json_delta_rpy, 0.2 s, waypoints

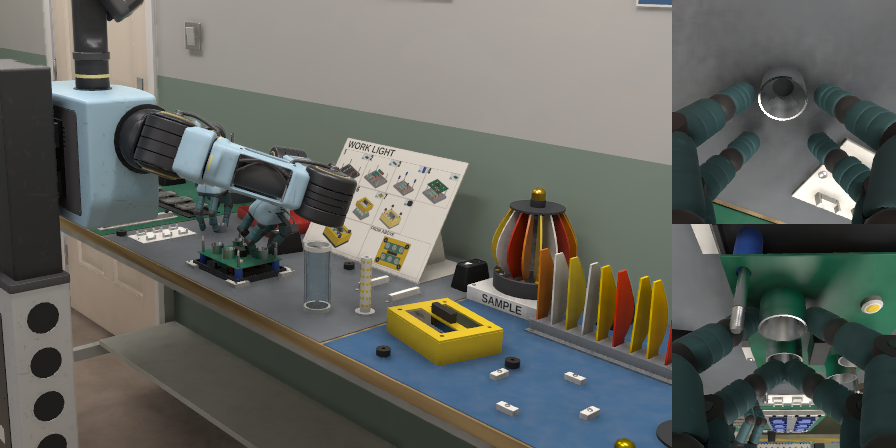R 407 -15 59, 0 47 -88, -100 -1 0, 22, tips 19 -20 131, 19 19 131, -19 6 127, -19 -6 127. L 505 314 18, 0 0 -100, -86 -52 0, 35, tips 19 26 131, 19 -25 131, -19 -25 131, -19 25 131. Base. Camera -650 -1520 604, 63 74 -26, 77 -64 2

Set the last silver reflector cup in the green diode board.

{"right": {"position": {"x": 0.0, "y": 0.1, "z": -1.0}, "rotation": {"roll": 0.1, "pitch": 0.1, "yaw": 0.0}, "grip": 0.08, "thumb": {"thumb_x": 1.0, "thumb_y": 0.0, "thumb_z": 0.0}, "index": {"index_x": 0.0, "index_y": -1.0, "index_z": 0.0}, "middle": {"middle_x": 0.0, "middle_y": 1.0, "middle_z": 0.0}, "ring": {"ring_x": 0.0, "ring_y": 1.0, "ring_z": 0.0}}, "left": {"position": {"x": 0.2, "y": 0.1, "z": 0.1}, "grip": 0.12, "thumb": {"thumb_x": 0.0, "thumb_y": -11.0, "thumb_z": 0.0}, "index": {"index_x": 0.0, "index_y": 11.0, "index_z": -1.0}, "middle": {"middle_x": 0.0, "middle_y": 10.0, "middle_z": 0.0}, "ring": {"ring_x": 0.0, "ring_y": -11.0, "ring_z": 0.0}}, "base": {"forward": 0.0, "left": -0.1, "turn_left": 0.0}}
